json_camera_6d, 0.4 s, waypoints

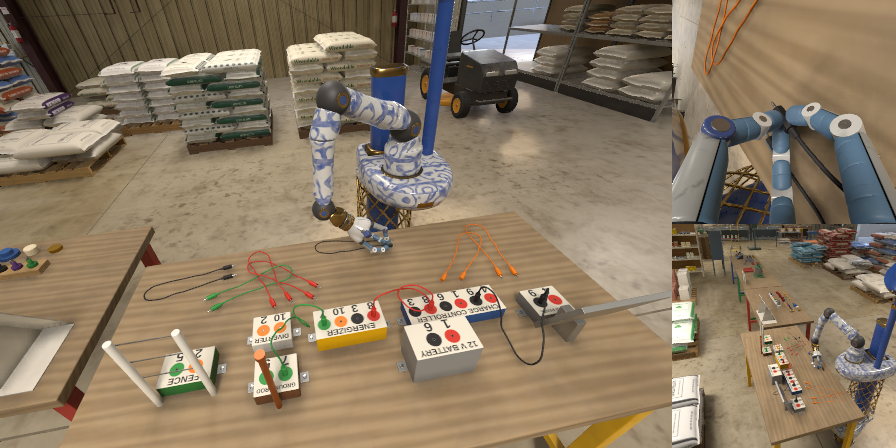R 171 68 1037, 84 46 29, -54 66 51, 8, tips 0 -10 143, 13 4 145, -12 4 145. Base. Camera 714, -6 -80 -60
{"arm": {"position": [0.171, 0.068, 1.037], "rotation": [-0.042, 0.591, -0.805, -0.545, 0.662, 0.514], "gripper": 0.008, "thumb": [0.000, -0.010, 0.143], "index": [0.013, 0.004, 0.145], "middle": [-0.012, 0.004, 0.145]}, "base": [0.000, 0.000, 0.000]}

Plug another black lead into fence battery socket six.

{"arm": {"position": [0.169, 0.053, 1.026], "rotation": [-0.041, 0.591, -0.806, -0.543, 0.664, 0.515], "gripper": 0.000, "thumb": [0.000, -0.009, 0.143], "index": [0.003, 0.002, 0.141], "middle": [-0.003, 0.002, 0.140]}, "base": [0.000, 0.000, 0.000]}
